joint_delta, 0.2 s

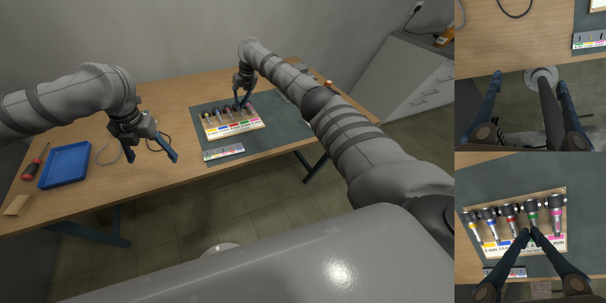R joints 74 23 -62 48 103 -110 53, 717 -251 82, 6 7 -100, 6 -100 -7, 2. L joints 87 40 -83 118 129 -117 103, 440 135 161, 0 0 -100, -25 -97 0, 124. Camera 91 -19 596, 58 -15 -80, -26 -97 0

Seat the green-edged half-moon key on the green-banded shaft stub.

R499490503463476526461498 L500500500500500500499500
